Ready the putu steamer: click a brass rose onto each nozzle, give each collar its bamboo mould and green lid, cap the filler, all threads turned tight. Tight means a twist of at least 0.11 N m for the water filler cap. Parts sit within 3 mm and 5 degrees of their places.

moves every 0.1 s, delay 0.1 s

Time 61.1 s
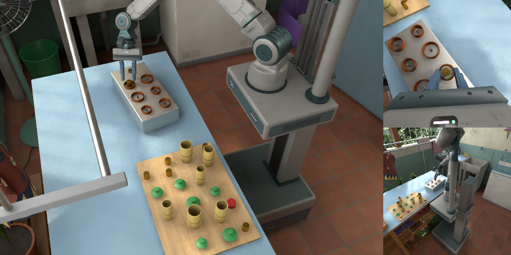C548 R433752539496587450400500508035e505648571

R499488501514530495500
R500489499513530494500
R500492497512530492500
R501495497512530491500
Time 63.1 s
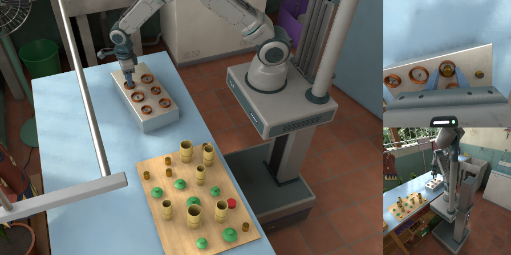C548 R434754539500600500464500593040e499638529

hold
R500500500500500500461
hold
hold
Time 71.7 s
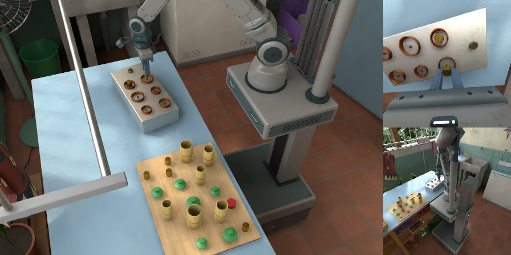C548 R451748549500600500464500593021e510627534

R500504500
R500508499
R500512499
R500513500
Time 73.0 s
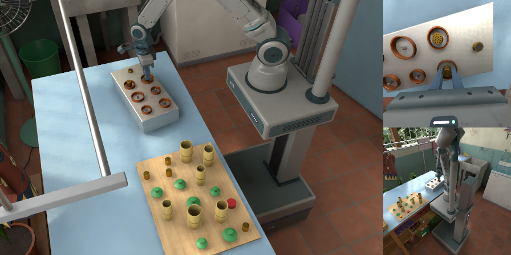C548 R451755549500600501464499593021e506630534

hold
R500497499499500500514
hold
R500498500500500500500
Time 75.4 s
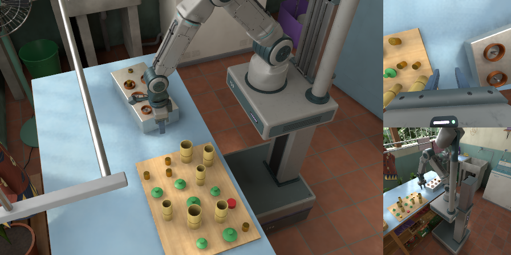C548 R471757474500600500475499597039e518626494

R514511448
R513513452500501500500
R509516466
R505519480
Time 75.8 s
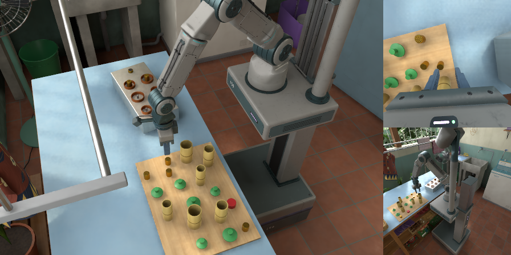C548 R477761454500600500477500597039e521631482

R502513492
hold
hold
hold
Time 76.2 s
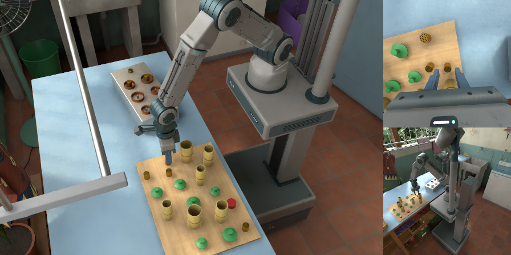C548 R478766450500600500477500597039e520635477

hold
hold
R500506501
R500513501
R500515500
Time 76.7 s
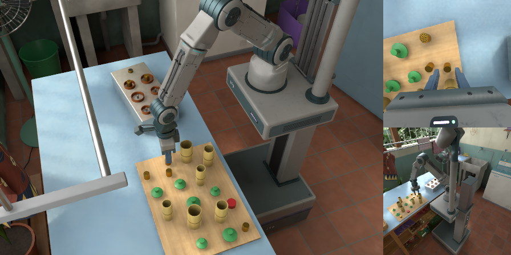C548 R478766451500600500477500597039e519636477

R499511500
hold
hold
R500500500
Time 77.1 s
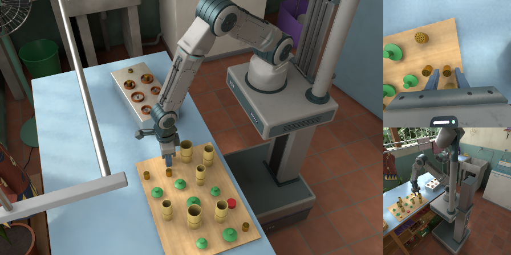C548 R477771451500600500477500597039e517639476

R500500500500500500461
hold
R500500500
hold
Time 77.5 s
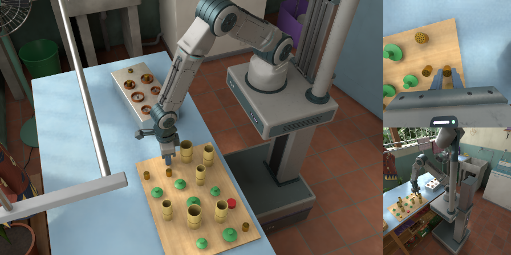C548 R477771451500600500477500597021e517639476

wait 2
R498487505
R495474511
R488466525500499500500
R483467538
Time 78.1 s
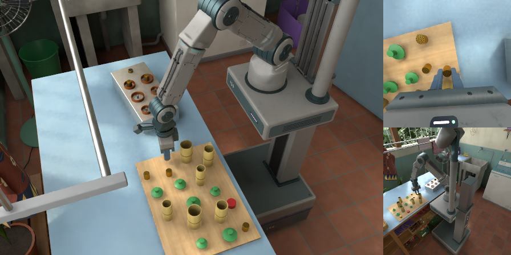C548 R476764453500600500477500597021e519635478

R478472546500498500500
R477477549500497500500
R476482551500496500500
R475485552500496500500
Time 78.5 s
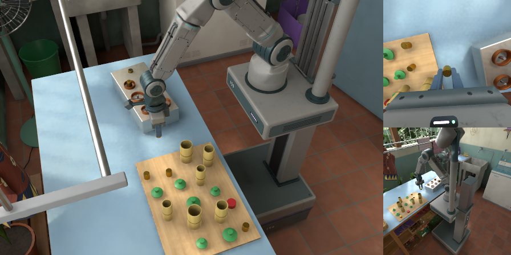C548 R467754472500600500473500596021e519627492

R475487553500496500500
R475489553500496500500
R475490553500496500500
R474491553500496500500e491502524
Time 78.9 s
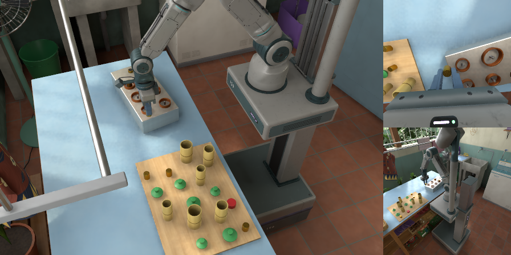C548 R457749494500600500468500595021e515625505

R474493553500497500500
R476496551
R481502542
R486507529
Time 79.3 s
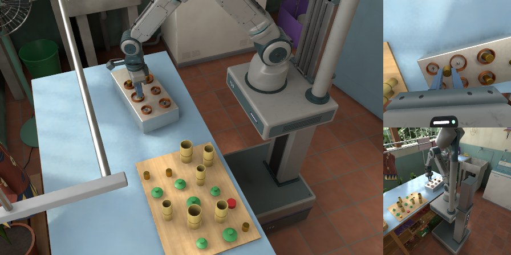C548 R447746515500600500465500594021e511627515

R493506514
hold
hold
hold
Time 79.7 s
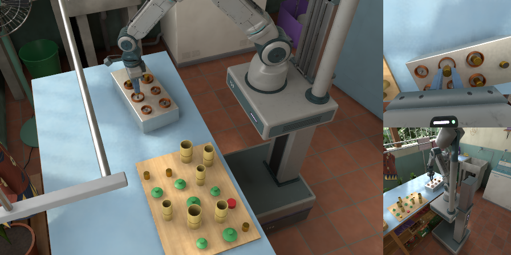C548 R444748521500600500465500594021e507629519

R500504500
R500509500
R500513500
R500513500
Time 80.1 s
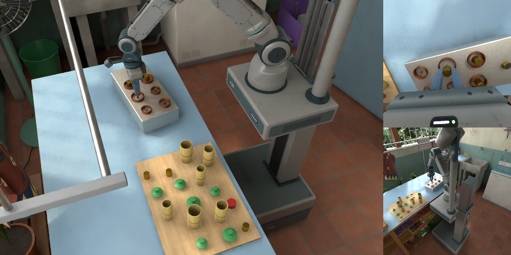C548 R444750521500600500465500594021e506630519

R500514500
R500514500
R500509500
hold
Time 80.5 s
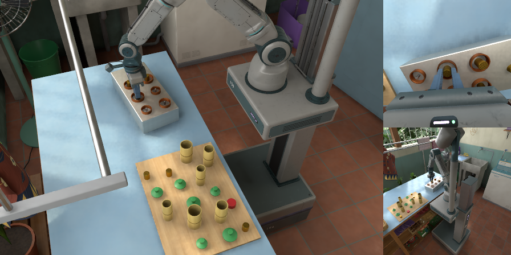C548 R444755521500600500465500594021e504632519

R501506500500500500500
hold
hold
R501502500
R501498500
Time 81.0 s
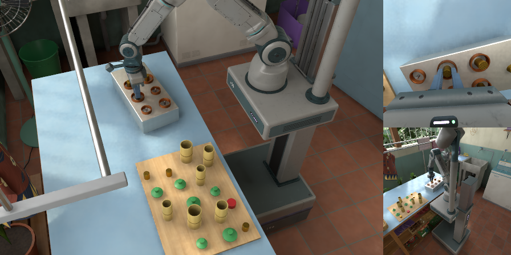C548 R444755521499600500464500593021e504632519

hold
hold
R501498500500500500514
hold
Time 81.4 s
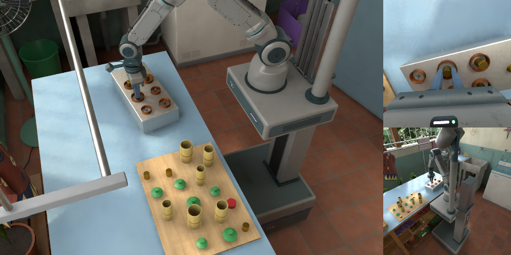C548 R444755521499600500464500593021e504632519

R500498500
hold
R500498500
R500488499
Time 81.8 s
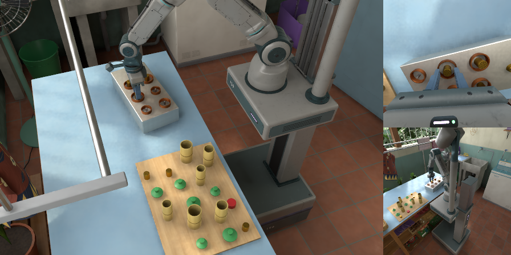C548 R444754521499600500464500593035e504632519

R502478495500500500504
R507477482
R514485467
R519496455
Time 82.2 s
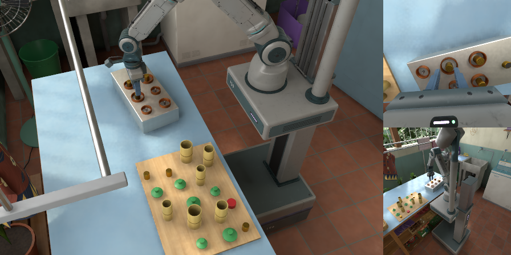C548 R445747518499600500465500594035e509628517

R521505451
R522510450
R521510450
R521510450500500499500
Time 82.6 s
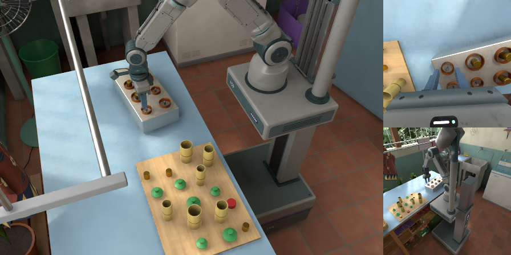C548 R453748499499600500464500593039e513626508

R521510450
R521511450
R521511450
R521510450
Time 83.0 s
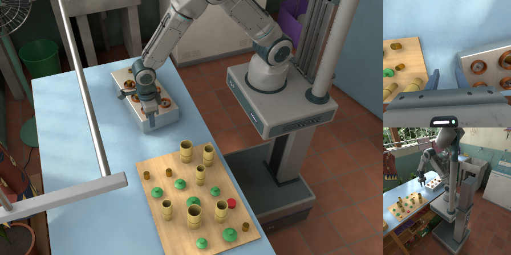C548 R462752478500600500465500593039e516627497

R521510450
R521510450
R521511450500500500500
R520512452
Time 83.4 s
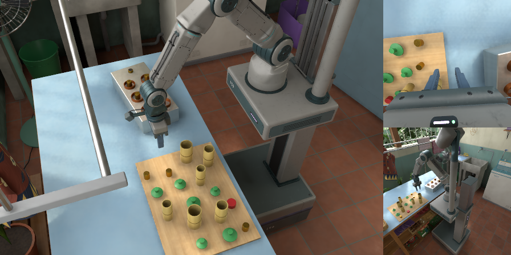C548 R471757457500600500465500593039e519631485

R519514455
R514517468
R508518481
R503513493
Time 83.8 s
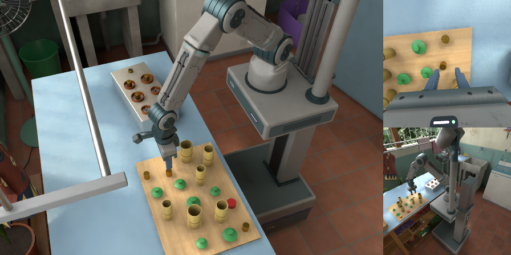C548 R478762440500600500464500593039e522636474

hold
hold
hold
hold
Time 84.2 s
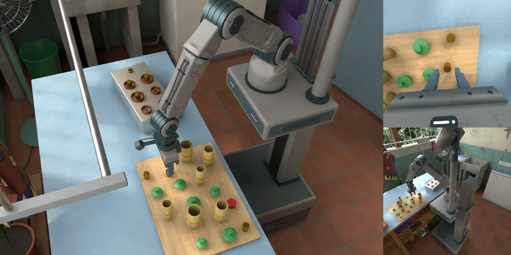C548 R479766438500600500464500593039e522638472

hold
R500507500
R500513500
R500515500
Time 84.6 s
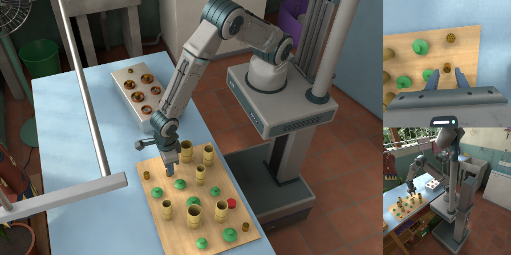C548 R479767438500600500464500593039e521639472

R500511500
R500506500
hold
hold
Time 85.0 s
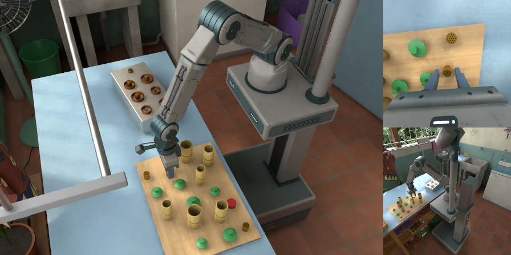C548 R479771438500600500464500593039e519642470

R500500501500500500461
hold
hold
hold
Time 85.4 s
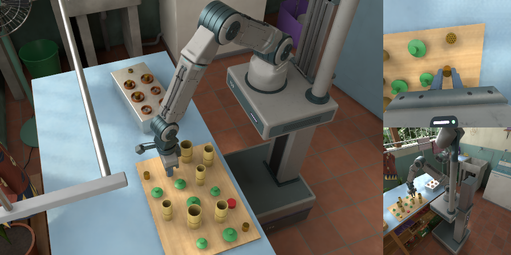C548 R479771438500600500464500593020e519642470

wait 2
R499489506
R498479514
R495473528
R493474540
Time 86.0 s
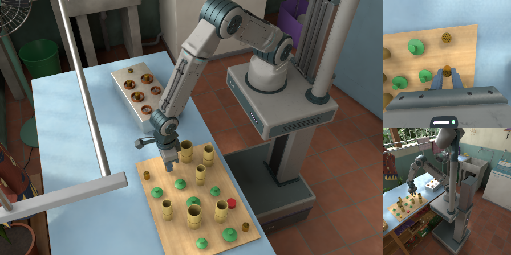C548 R479766441500600500464500593020e520639473

R490477547
R490480550
R491484552
R491486552
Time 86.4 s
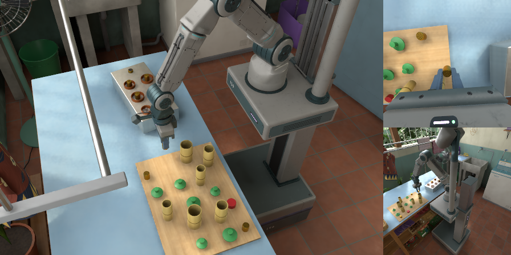C548 R475757461500600499464500593020e520629485

R490487553
R490488553
R490489553
R490490553
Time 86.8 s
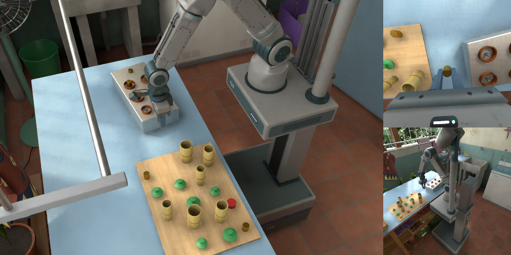C548 R471752483500600500464500593020e520624499

R490491553
R490491553
R490491553
R490492552
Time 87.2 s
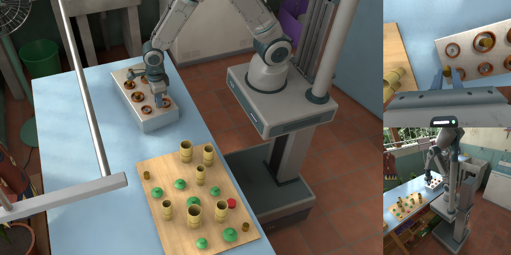C548 R466748504500600500464500593020e520621511

R490494552
R491497550
R493502541
R495506528
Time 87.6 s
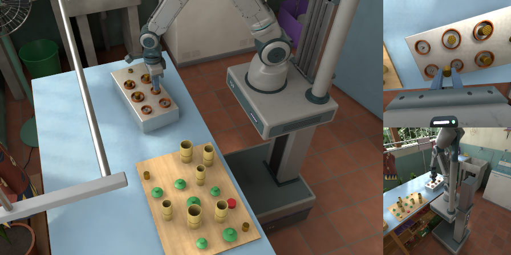C548 R463746525500600500465500593020e518620521

R497505514
hold
hold
hold
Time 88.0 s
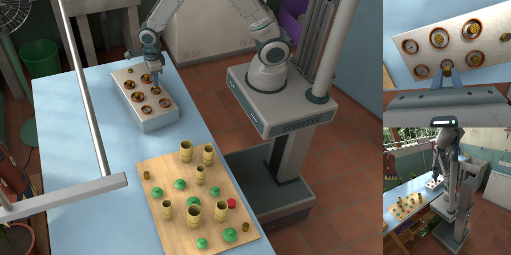C548 R462748531500600500465500593020e516621525

R500505500
R499510500
R499514500
R499514500
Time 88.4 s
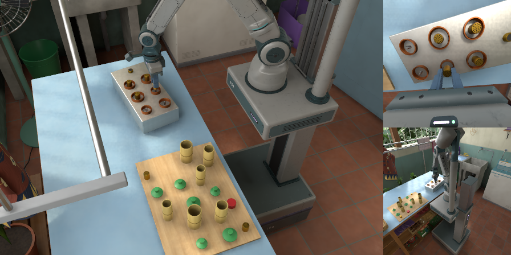C548 R461750531500600500464500593020e515622525

R501514500
R501513500
R501509500
hold
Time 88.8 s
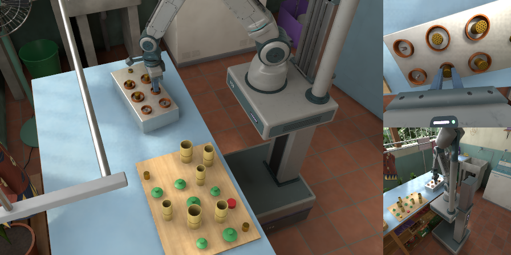C548 R461755531500600500464500593021e512625525

R500502500499500500500
R500499500
R500498500500500500500
hold
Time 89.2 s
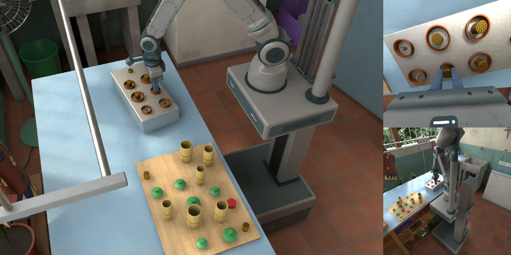C548 R461755531500600500464500593020e512625525

hold
R500498500500500500515
hold
hold
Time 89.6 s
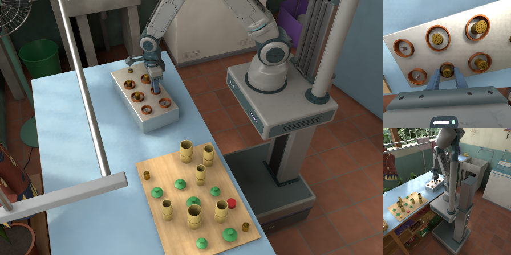C548 R461755531500600500464500593035e512625525

hold
R500498500
R500488498
R500477494500500500504
R500477478
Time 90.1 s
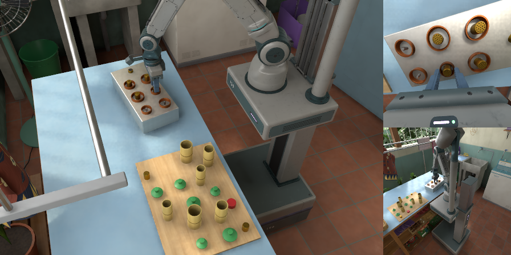C548 R461753530500600500464500593035e513624525

R499486461
R498498447
R499505443e498505468
R500509443
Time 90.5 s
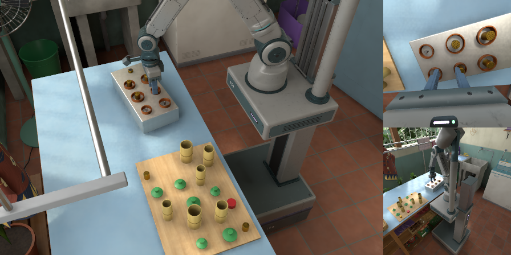C548 R461747517500600500464500593039e517621518

R499510443
R499510443
R499510443
R499510442
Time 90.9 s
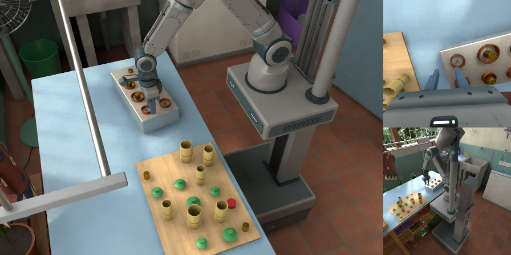C548 R461751493500600500464500593039e516625505

R498510443
R498510443
R499510443500500500500
R499510443
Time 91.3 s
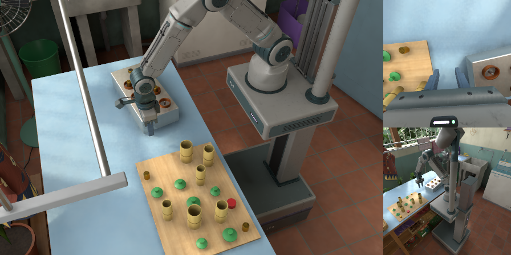C548 R460755469500600500464500593039e514631492

R499510443
R498511444
R499514448
R499518461
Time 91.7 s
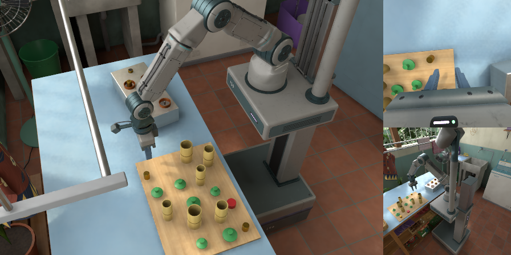C548 R460759446500600500464500593039e514640479

R499519477
R499512491
hold
R500500500
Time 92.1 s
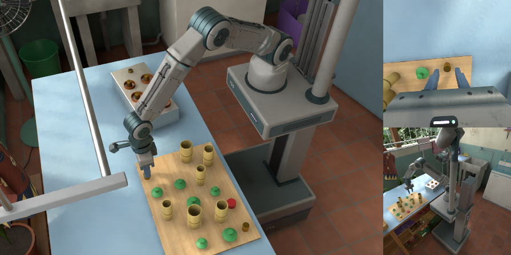C548 R460766434500600500464500593039e512648471

hold
hold
hold
R500499501
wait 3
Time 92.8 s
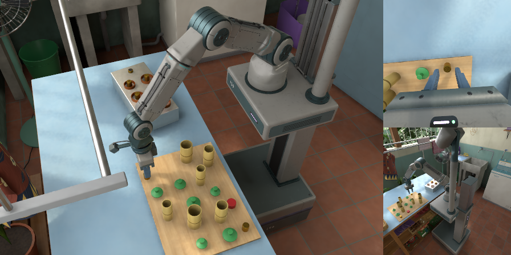C548 R460765435500600500464500593039e512648472

R500507500
R500513501
R500515501
R500511500
R500506500
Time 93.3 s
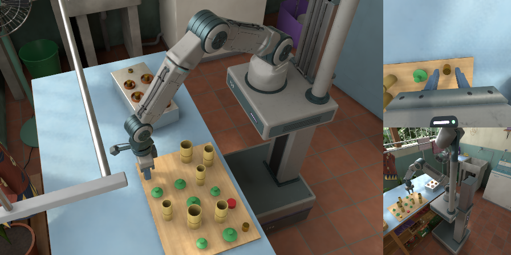C548 R459769435500600500464500593039e511650471

R500502500
hold
R500500500500500500461
hold
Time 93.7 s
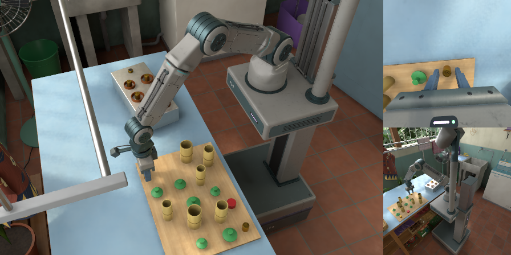C548 R459771435500600500464500593039e511651471

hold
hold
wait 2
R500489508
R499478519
